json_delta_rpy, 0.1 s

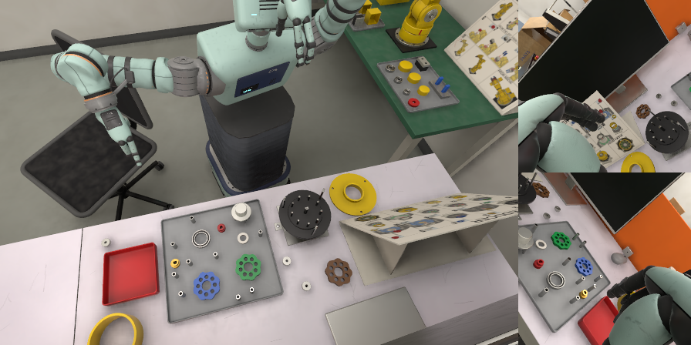R 334 -440 261, 0 0 -100, 100 0 0, 60, tips 13 -11 103, 13 89 104, 5 36 64. L 401 -59 470, 0 0 -100, -100 0 0, 81, tips 13 10 103, 18 -89 104, 3 -90 105. Base. Camera 827 -345 832, -45 23 -86, 45 90 1

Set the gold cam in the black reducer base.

{"right": {"position": {"x": 1.4, "y": 0.1, "z": -1.0}, "rotation": {"roll": 0.8, "pitch": 0.0, "yaw": 0.0}, "grip": 0.76}}
